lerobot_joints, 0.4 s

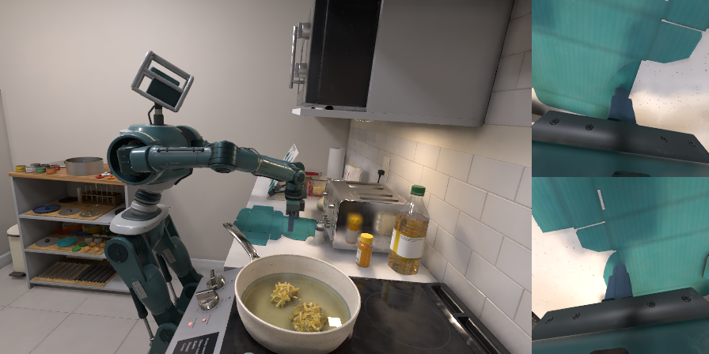R joints 99 10 -119 57 -68 73 -138, 586 -91 29, 0 0 -100, 1 100 0, 0. L joints 78 13 -78 54 -104 82 -142, 618 84 16, 11 -11 -99, 2 99 -11, 0. Torso joints 424. Base. Camera 536 -1083 470, -6 97 -24, 100 7 6
{"right_j1.pos": 98.5, "right_j2.pos": 10.3, "right_j3.pos": -118.7, "right_j4.pos": 57.2, "right_j5.pos": -67.5, "right_j6.pos": 72.5, "right_j7.pos": -137.9, "right_grip.pos": 0, "left_j1.pos": 77.9, "left_j2.pos": 13.3, "left_j3.pos": -77.6, "left_j4.pos": 53.8, "left_j5.pos": -104.3, "left_j6.pos": 81.8, "left_j7.pos": -141.7, "left_grip.pos": 0, "t1.pos": 424.4, "forward.pos": 0.0, "left.pos": 0.0, "turn_left.pos": 0.0}

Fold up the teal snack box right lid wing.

{"right_j1.pos": 95.7, "right_j2.pos": 13.2, "right_j3.pos": -118.0, "right_j4.pos": 48.7, "right_j5.pos": -67.8, "right_j6.pos": 74.0, "right_j7.pos": -147.6, "right_grip.pos": 0, "left_j1.pos": 77.7, "left_j2.pos": 13.1, "left_j3.pos": -77.7, "left_j4.pos": 53.4, "left_j5.pos": -104.2, "left_j6.pos": 81.5, "left_j7.pos": -142.0, "left_grip.pos": 0, "t1.pos": 424.3, "forward.pos": -0.1, "left.pos": 0.1, "turn_left.pos": 0.0}
